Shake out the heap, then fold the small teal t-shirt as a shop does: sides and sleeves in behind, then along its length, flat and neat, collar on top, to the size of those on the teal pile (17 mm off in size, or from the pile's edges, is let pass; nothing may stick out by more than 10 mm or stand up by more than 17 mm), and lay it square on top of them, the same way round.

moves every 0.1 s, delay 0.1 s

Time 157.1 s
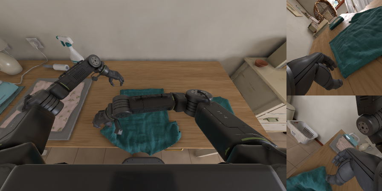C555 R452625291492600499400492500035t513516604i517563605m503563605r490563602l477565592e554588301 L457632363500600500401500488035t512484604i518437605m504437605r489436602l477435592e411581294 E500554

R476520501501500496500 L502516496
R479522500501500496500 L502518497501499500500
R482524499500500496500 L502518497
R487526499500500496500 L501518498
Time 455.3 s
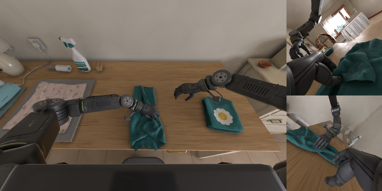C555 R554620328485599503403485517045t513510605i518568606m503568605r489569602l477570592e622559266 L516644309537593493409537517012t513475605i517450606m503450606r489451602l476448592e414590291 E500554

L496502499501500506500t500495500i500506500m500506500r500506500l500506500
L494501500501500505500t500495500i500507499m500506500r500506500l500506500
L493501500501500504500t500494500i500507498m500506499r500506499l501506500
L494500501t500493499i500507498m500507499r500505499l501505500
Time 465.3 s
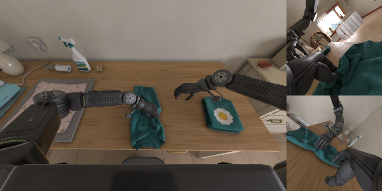C555 R554619328485599503403485517045t513510605i518568606m503568605r489569602l477570592e622559266 L516643310528596493407529522000t512469605i518458606m503458606r489462602l477460592e416584296 E500554

L499501499
hold
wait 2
L498499499500500501500t504467482i498519490m502509494r500497501l499498500
L497499500501500502500t502486494i499503498m501496499r499490502l497489501
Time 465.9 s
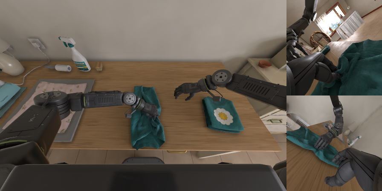C555 R554619328485599503403485517045t513510605i518568606m503568605r489569602l477570592e622559266 L516643310528596493407529522000t512469605i518458606m503458606r489462602l477460592e417584296 E500554

L496499500501500504500t500511500i500484501m499485500r500478501l498479501
L496500500501500504500t500519500i500481500m498479500r500478500l500479500
L496500500501500505500t500522500i500482499m498482499r501486499
L496500500501500505500t500512500i500489499m499490499r501492499l501492499
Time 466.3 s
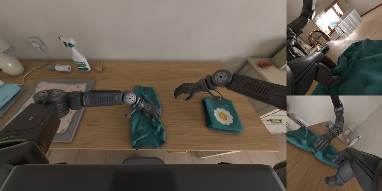C555 R554619328485599503403485517045t513510605i518568606m503568605r489569602l477570592e622559266 L515643310524597494406525522027t513480605i518441606m504440606r489440603l475439593e417583297 E500554

L496499500502500505500t500504500m500497499r501496499l501495499
L496499500502500504500
L496499500502500504500t500499500
L496499499501500504500e503489506
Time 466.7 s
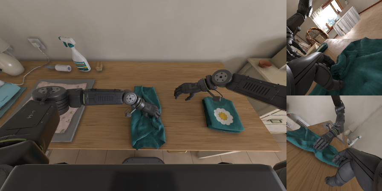C555 R554619328485599503403485517045t513510605i518568606m503568605r489569602l477570592e622559266 L513643311519598496405520523041t513488605i518434605m504434605r490435602l477432592e417580298 E500554

L496499499501500505500e503489506
L496499500501500505500e503490505
L496500500501499505500e503492504
L496500500501499504500
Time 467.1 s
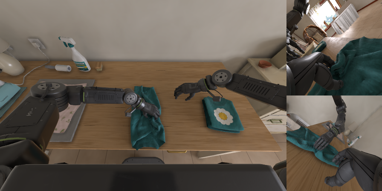C555 R554619328485599503403485517045t513510605i518568606m503568605r489569602l477570592e622559266 L512644311514599497404514523040t513487605i518434605m504434605r490434602l477432592e418577300 E500554

L496500500501500503500
hold
Li500501500
hold
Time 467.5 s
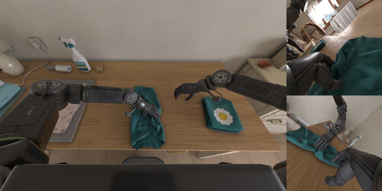C555 R554620328485599503403485517045t513510605i518568606m503568605r489569602l477570592e622559266 L511644311510599498403511523040t513487605i518434605m504434605r490434602l477432592e418575301 E500554

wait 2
L499493499
L498487499
L496479499
L494476500
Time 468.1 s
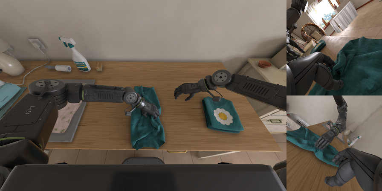C555 R554620328485599503403485517045t513510605i518568606m503568605r489569602l477570592e622559266 L511642311510599498403511523040t513487605i518435605m504434605r490434602l477432592e418574301 E500554

L491475502500499499500
L488475503499497498500
L483477504499496497500
L479478505499495496500
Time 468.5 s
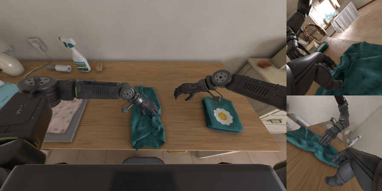C555 R554620328485599503403485517045t513510605i518568606m503568605r489569602l477570592e622559266 L508634312512599498403512521040t513487605i518435605m504434605r490434602l477432592e414570301 E500554

L475481506499495495500e474494486
L474484507499495495500e474494485
L475487507499496495500
L478491506499497496500
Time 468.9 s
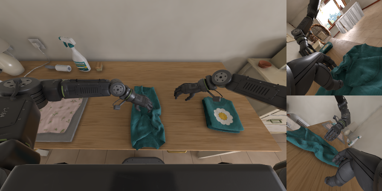C555 R554619328485599503403485517045t513510605i518568606m503568605r489569602l477570592e622559266 L501628314516599498403517516040t513487605i518435605m504434605r490434602l477432592e406567296 E500554

L485495503
hold
L498499500
hold
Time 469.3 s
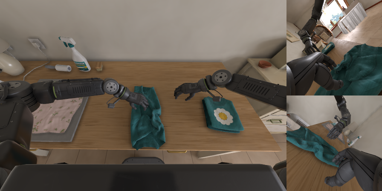C555 R554619328485599503403485517045t513510605i518568606m503568605r489569602l477570592e623559266 L496625316520598497403520513040t513487605i518435605m504434605r490434602l477432592e400567292 E500554

hold
hold
L500502496500498501500t500494500i500506500m500505500r500505500l500506500
L500505493500496501500t500489500i500511500m500511500r500511500l500511500
L501508489500495501500t500495500i500502500m500501500r500506500l500506500
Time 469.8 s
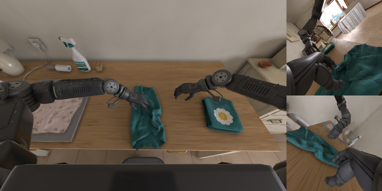C555 R554619328485599503403485517045t513510605i518568606m503568605r489569602l477570592e622559266 L496626316520598497403520513037t513486605i518436605m504435605r490435602l477434592e401567293 E500554

L501510488500494501500t501483496i500508498m500504499r500505500l500505500
L502512486500493501500t500498500i500503500m500504500
L503513485501492501500t500494498i500505499m500503499
L504515484501491501500t501484494i499510497m500505498
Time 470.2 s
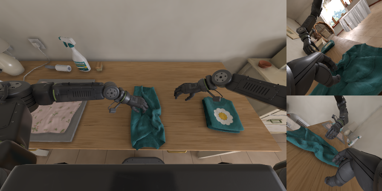C555 R554619328485599503403485517045t513510605i518568606m503568605r489569602l477570592e622559266 L497629313518598498402518506015t513472603i518445605m504442605r490444602l476442592e400567292 E500554

L505517484500490501500t500502500i500500501m500500501
L506519485500490501500t500496499i500503500m500502500
L507520485500490501500t499511504i501495502m500500501
L508520487500491502500
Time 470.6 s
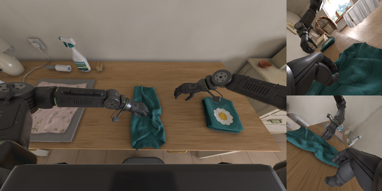C555 R554619328485599503403485517045t513510605i518568606m503568605r489569602l477570592e622559266 L498634309517599501402517497008t513467602i517449605m504445605r490444602l476443592e400569292 E500554

L509519489500491502500
L511515491500493501500
L512511493500495500500
L514507495500497500500
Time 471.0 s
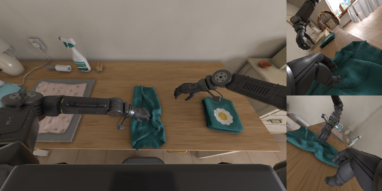C555 R554619328485599503403485517045t513510605i518568606m503568605r489569602l477570592e622559266 L501640305515599502402515487017t513475604i518446606m504445605r490444602l476443592e402578290 E500554

L513505496
L510502498
L505501498
hold
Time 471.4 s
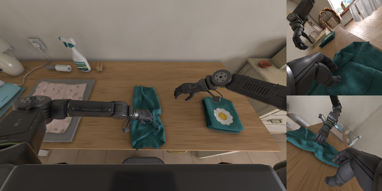C555 R554619328485599503403485517045t513510605i518568606m503568605r489569602l477570592e622559266 L506643303515599502403515483017t513475605i518446606m504445605r490444602l476443592e405583290 E500554

hold
hold
L501499499
L503500498
L506500498501501500500
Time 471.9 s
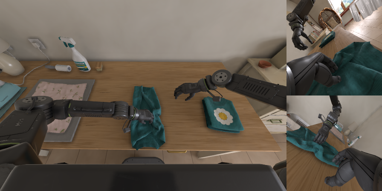C555 R554619328485599503403485517045t513510605i518568606m503568605r489569602l477570592e622559266 L506643303515599502403515483017t513475605i518446606m504445605r490444602l476443592e406583290 E500554

L508500497
L509500497
L508500497
L507500498
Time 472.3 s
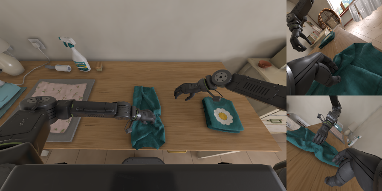C555 R554619328485599503403485517045t513510605i518568606m503568605r489569602l477570592e622559266 L509643303514599503402515484017t513475605i518446606m504445605r490444602l476443592e408584291 E500554

L506499498
L504499498
hold
hold
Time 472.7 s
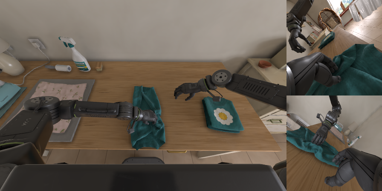C555 R554619328485599503403485517045t513510605i518568606m503568605r489569602l477570592e622559266 L511643302514599503402515484017t513475605i518446606m504445605r490444602l476443592e410586291 E500554

hold
L499501500500500501500e502496504
L499502500500500502500
L499504501499500503500
L500505502499500504500
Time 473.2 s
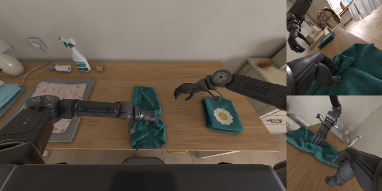C555 R554619328485599503403485517045t513510605i518568606m503568605r489569602l477570592e622559267 L511644302514599503402514484017t513475605i518446606m504445605r490444602l476443592e410585292 E500554

L500505502499500504500
L499504502500500504500
hold
L499501499500500501500
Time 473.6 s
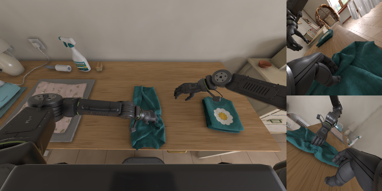C555 R554619328485599503403485517045t513510605i518568606m503568605r489569602l477570592e622559266 L511646303509600502402509484017t513475605i518446606m504445605r490444602l476443592e412584293 E500554

hold
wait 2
L498499499t500496500i500504500m500502500r500502500l500503500
L497499499t500494500i500506500m500504500r500505500l500505500
L496499499i500507500m500504500l500505500
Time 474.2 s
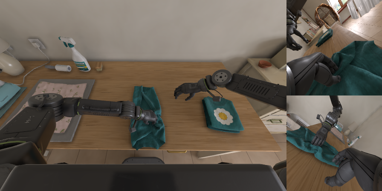C555 R554619328485599503403485517045t513510605i518568606m503568605r489569602l477570592e622559266 L511646303508600502402508484016t513475605i518447606m504446605r490445602l476444592e412584294 E500554

L496500499t500495500i500507499m500505500r500505500l501506500
L496500499t500495500i500507499m500505500r500505500l501505500
L496500499t500495500i500506499m500505500r500505500l500505500
Lt500495500i499505500m500505500r500505500l500505500
